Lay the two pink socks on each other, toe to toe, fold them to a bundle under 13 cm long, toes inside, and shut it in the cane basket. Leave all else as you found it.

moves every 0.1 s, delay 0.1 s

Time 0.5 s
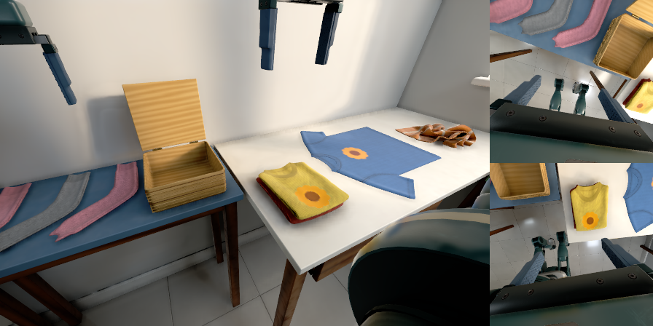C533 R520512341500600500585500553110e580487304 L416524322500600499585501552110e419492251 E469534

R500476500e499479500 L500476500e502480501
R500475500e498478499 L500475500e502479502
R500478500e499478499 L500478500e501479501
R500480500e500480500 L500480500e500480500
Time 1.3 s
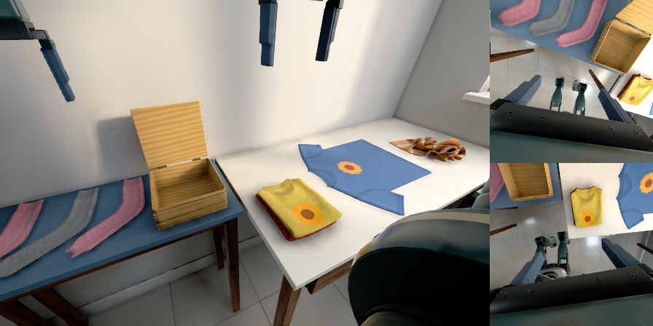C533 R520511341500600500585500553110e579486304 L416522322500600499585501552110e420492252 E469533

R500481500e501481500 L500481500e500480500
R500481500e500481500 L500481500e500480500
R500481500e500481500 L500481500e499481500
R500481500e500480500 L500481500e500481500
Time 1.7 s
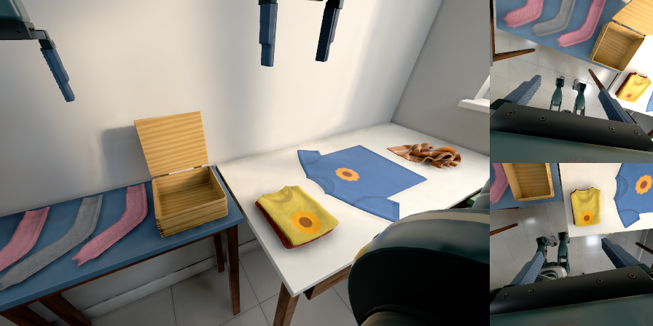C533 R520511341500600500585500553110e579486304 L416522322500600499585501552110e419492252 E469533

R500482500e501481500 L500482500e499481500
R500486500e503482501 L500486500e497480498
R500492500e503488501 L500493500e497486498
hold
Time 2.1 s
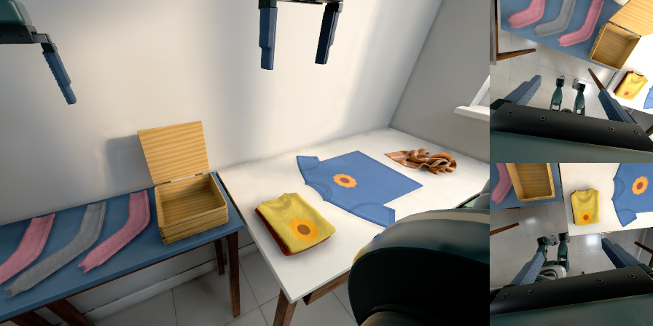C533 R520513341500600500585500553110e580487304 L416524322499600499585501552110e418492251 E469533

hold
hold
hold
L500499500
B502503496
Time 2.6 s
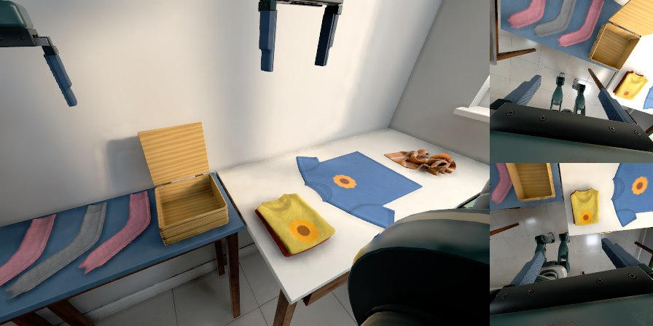C533 R520513341500600500585500553110e580487304 L416524322500600499585501552110e419492251 E469533

B505508488
B509514480
B513519473
B517523466
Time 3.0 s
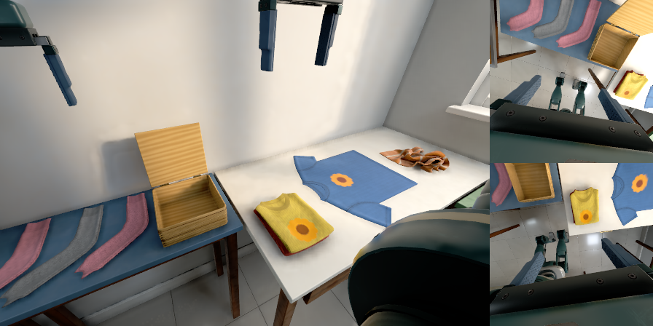C533 R520513341500600500585500553110e579487303 L416524322499600499585501552110e417492252 E469533

B520527459
B522530455
B524532452
B525534449
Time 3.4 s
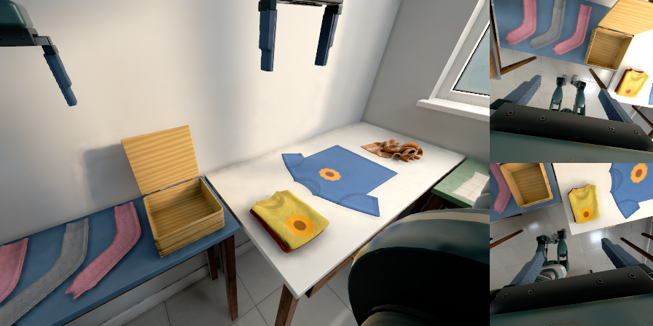C533 R520513341500600500585500553110e579487303 L416524322499600499585501552110e417492253 E469533

B526535448
B526534448
B525533450
B523531453
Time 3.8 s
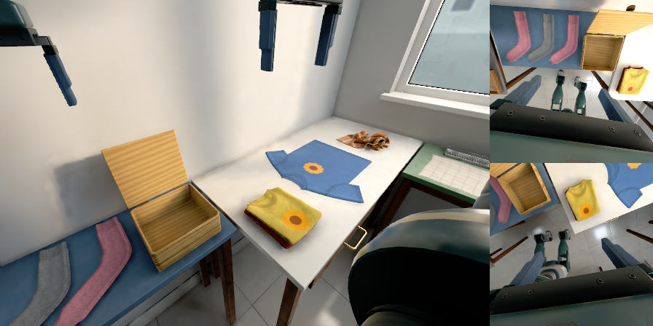C533 R520513341500600500585500553110e580487303 L416524322500600499585501552110e417492253 E469533

B521529457
B518525462
B514521469
B511516476
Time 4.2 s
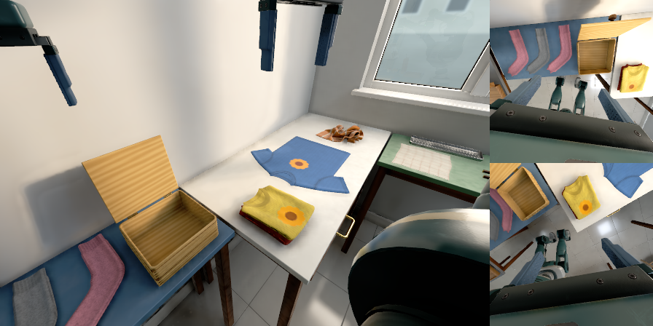C533 R520513341500600500585500553110e580487303 L416524322500600499585501552110e418492252 E469533

B508511483
B504505492
hold
hold
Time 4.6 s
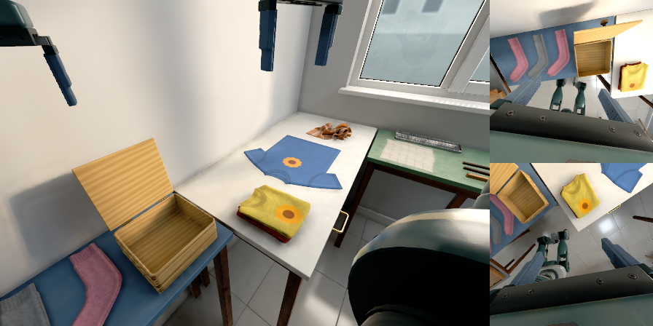C533 R520513341500600500585500553110e580487304 L416524322500600499585501552110e419492251 E469534

hold
hold
hold
E509502
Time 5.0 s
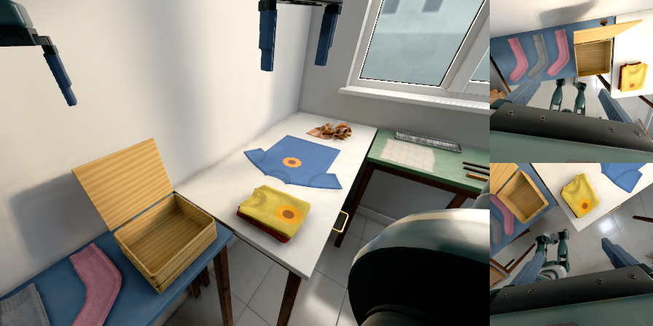C533 R520513341500600500585500553110e580487304 L416524322500600499585501552110e419492251 E469533

E533507
E566515
E599523
E623528
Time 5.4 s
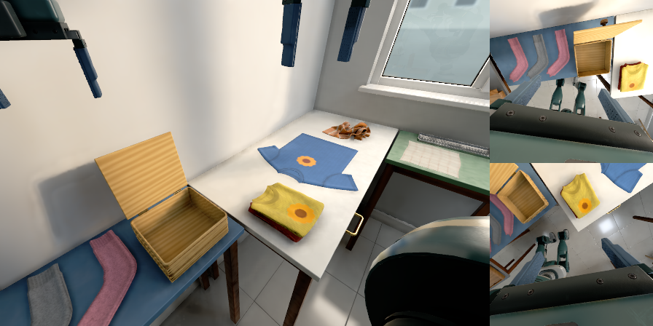C535 R539512336500600500592500538110e592486290 L433523335499600499593501537110e424491265 E478536

E634530
E630529
E612525
E581519
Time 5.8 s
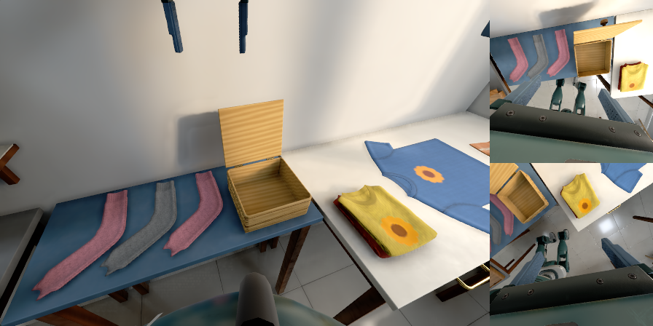C542 R591509300500600500599500483110e611483233 L501520356499600500598501482110e455488302 E510543

hold
hold
hold
hold
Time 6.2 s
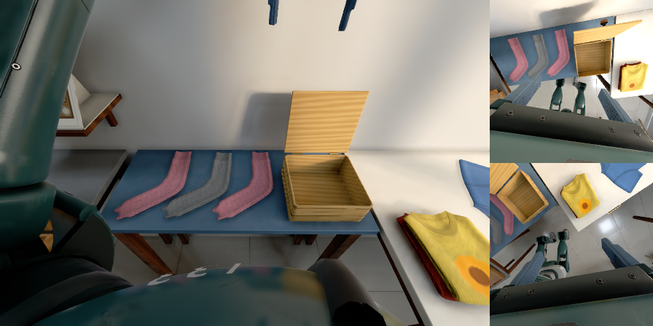C545 R604508280500600500593500463110e609482210 L528519354499600500592501461110e472487310 E523546

hold
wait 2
L495511497500497500496
L489523493500493500490
L483533490500489500500
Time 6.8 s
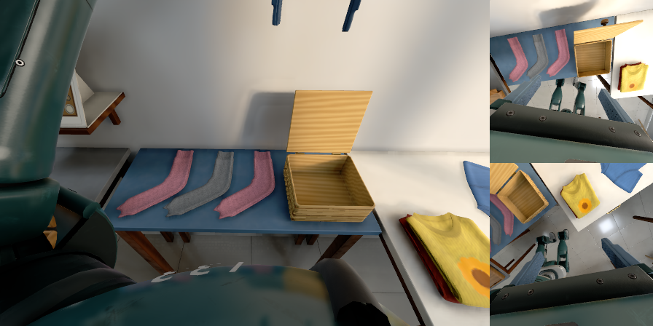C545 R604508280500600500593500462110e609482210 L527523353499600500593501464102e466486311 E523546

L480539488500487500494e461499507
L478543487499486500500e462504509
L479544486499486499495e464510511
L479544486500486500500e468510509
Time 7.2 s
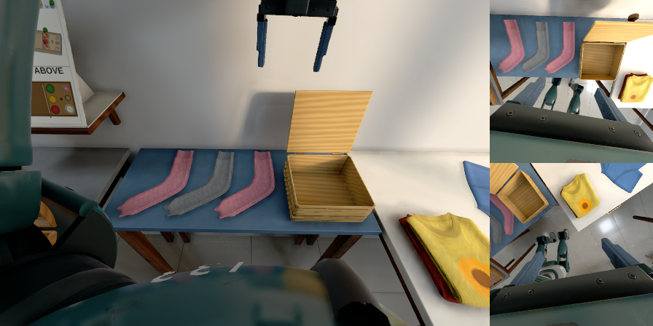C545 R604508280500600500593500462110e609482210 L518540348499600500599501483090e450487315 E523546

L479543486500486500493e472510507
L478544486499486500500e475512507
L478544486499486500495e475517509
L478544487500486500500e476523512
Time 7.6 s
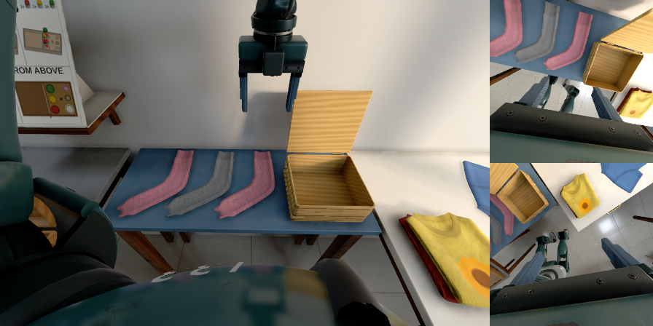C545 R604508280500600500593500462110e609482210 L509560342500600500600500504078e438493318 E523546

L479544487500486500493e477523511
L479544487499486500500e480523509
L479544487499485500495e480526509
L480544487500485500500e481530509
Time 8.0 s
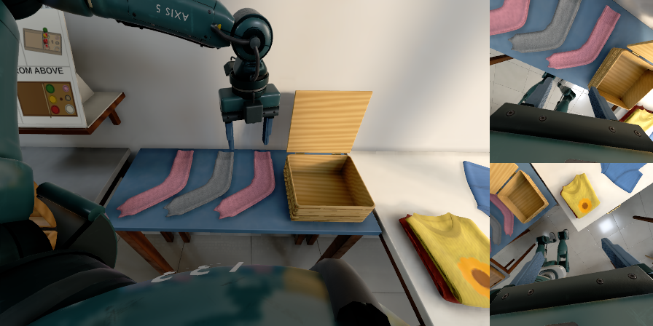C545 R604508280500600500593500462110e609482210 L500579336500600500597500526066e429504322 E523546

L480545488500486500500e483531508
L481545488500489500500e484532507
L483546489500490500496e486535507
L484546490500490500500e486538505
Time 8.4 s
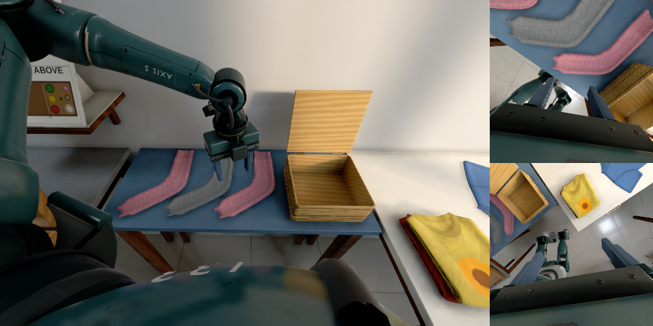C545 R604508280500600500593500462110e609482210 L491599331500600500590500544061e421518326 E523546

L485545491500491500500e489534503
L488536492500493500500e494526502
L492525494500495501500e494521501
L496514497500497500500
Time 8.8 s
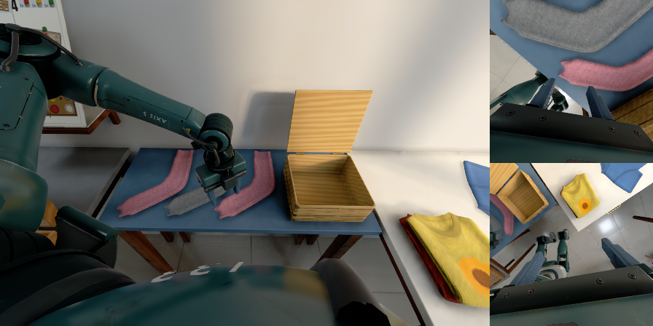C545 R604508280500600500593500462110e609482210 L486617327500600500584500555060e418531327 E523546

hold
hold
hold
L497509501
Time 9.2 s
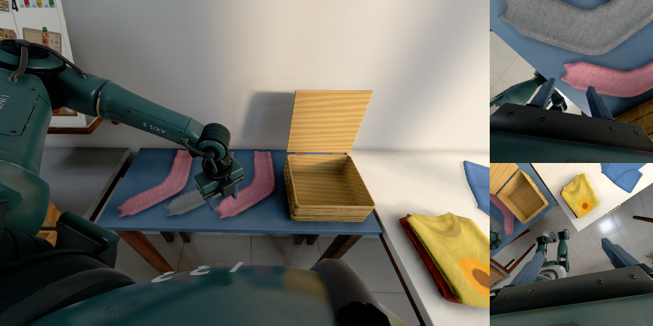C545 R604508280500600500593500462110e609482210 L485619327500600500583500556060e417532327 E523546

L495519501
L495521501
L497517501
L499514500
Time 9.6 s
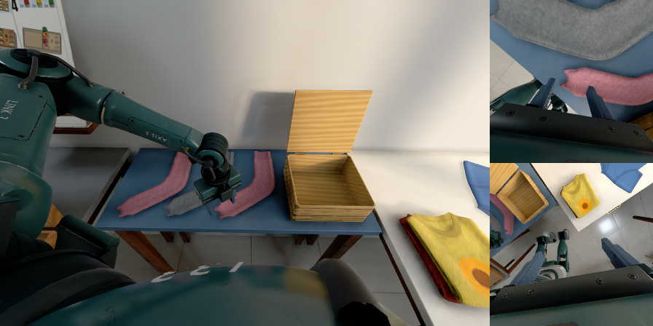C545 R604508280500600500593500462110e609482210 L483627327500600500583500556060e418535327 E523546

L499513500e501511501
L499513500e501512500
Re501501500 L500511500e500512500
L503506502
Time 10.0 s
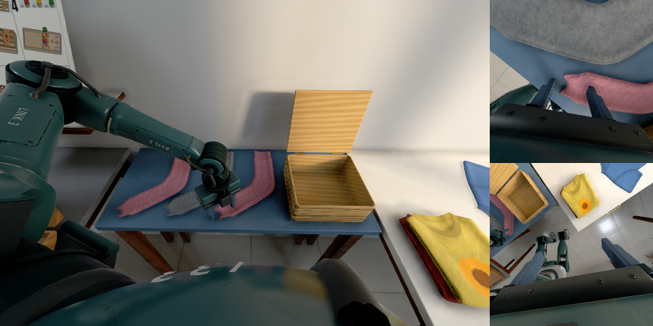C545 R604508280500600500593500462110e609482210 L483632327500600500583500556060e418540327 E523546

L505504503500500500484
L507504504
L507504504499500501474
L506504504
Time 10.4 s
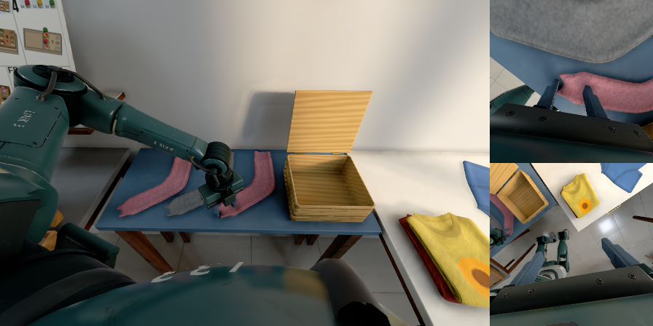C545 R604508280500600500593500462110e609482210 L486632329501600501583499556038e420541328 E523546

L505504503499500501490
L505504502499500501490
L505504503499500501490
L503505501499500501490
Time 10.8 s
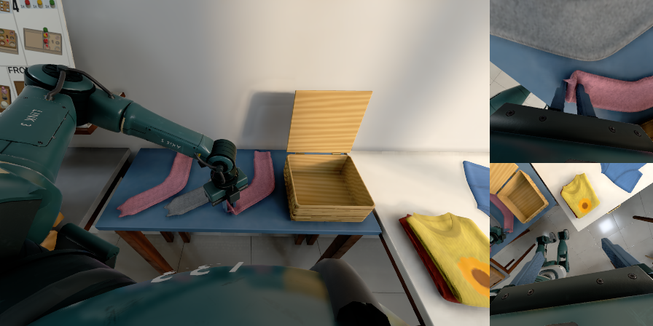C545 R604508280500600500593500462110e609482210 L488632331500600501583499556016e423541329 E523546

L502505501499500500492
L499505499499500501495
hold
hold
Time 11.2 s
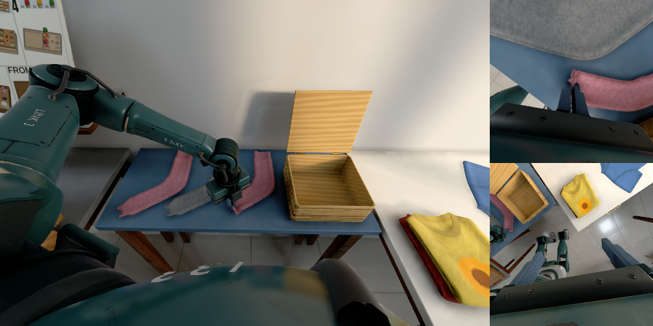C545 R604508280500600500593500462110e609482210 L489632332500600501583499556004e423541330 E523546

hold
hold
L498505498499500501490
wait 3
L503492501499502500500
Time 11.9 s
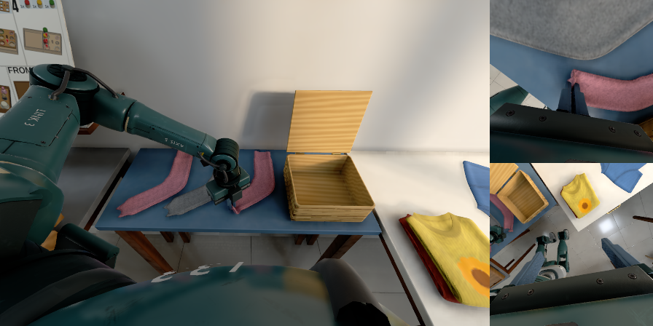C545 R604508280500600500593500462110e609482210 L489632332500600501583499556004e424541330 E523546

L509477506499505500500
L516462511500507500500
L519453514500509501500
L519450516500509501500
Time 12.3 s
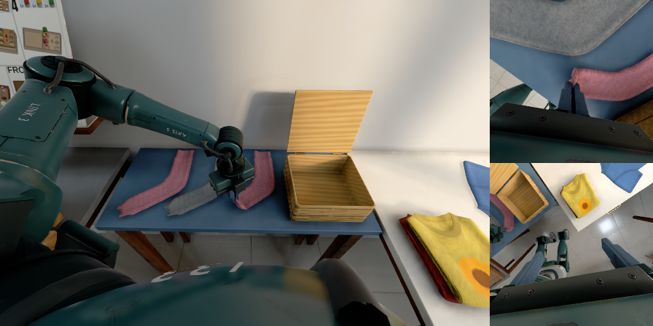C545 R604508280500600500593500462110e609482210 L494620335500600500587500549004e426534330 E523546

L517450518500509500500e510477501
L513450521500509500500e507475499
L510451523500508500500
L509451525500508500500
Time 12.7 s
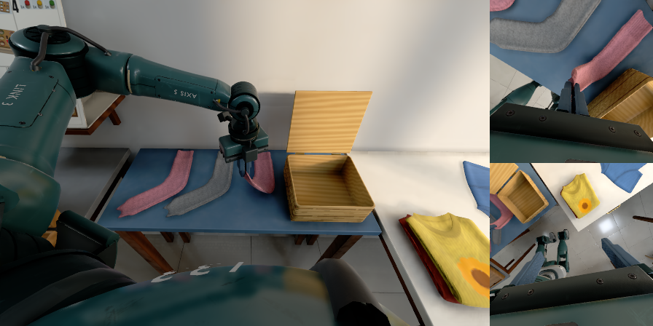C545 R604508280500600500593500462110e609482210 L500598343500600500593500537004e429525330 E523546

L509451526500508500500
L508452526500508500500
L506453525500508500500
L499453526501509500500
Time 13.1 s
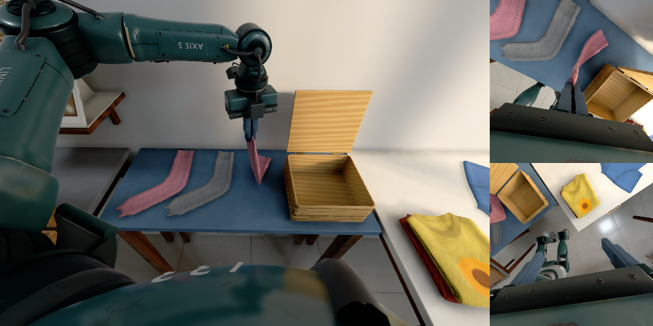C545 R604508280500600500593500462110e609482210 L504576354500600500597500525004e434518330 E523546

L490455526501510500500e504483496
L476462525500509500500
L463471521500507500500
L453481517501505500500
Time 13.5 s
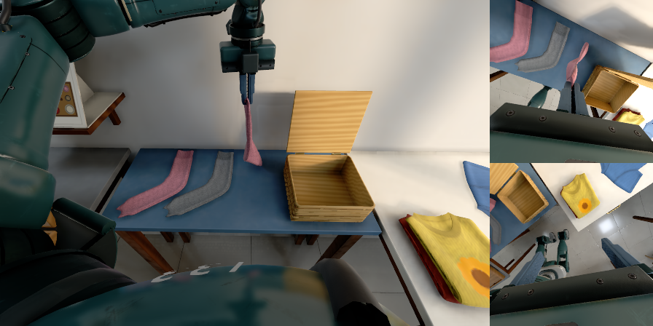C545 R604508280500600500593500462110e609482210 L497558365500600500599500512004e431513327 E523546

L448489514501505501500
L445495512500505501500
L445498512500504500500e468506488
L446502513500503500500e471505487
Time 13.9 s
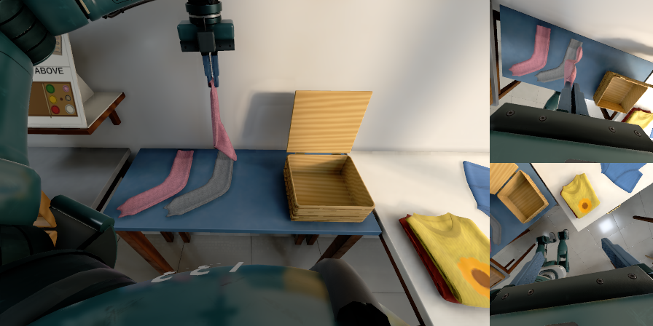C545 R604508280500600500593500462110e609482210 L474554371500600500600500505003e417515323 E523546

L448505514
L454508514
L459510513
L465510512
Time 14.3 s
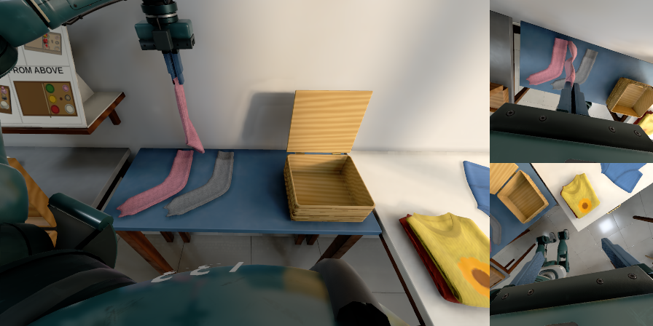C545 R604508280500600500593500462110e609482210 L453556376501600500600499503003e408519318 E523546

L471508510
L479506508
L485504506
L492502503
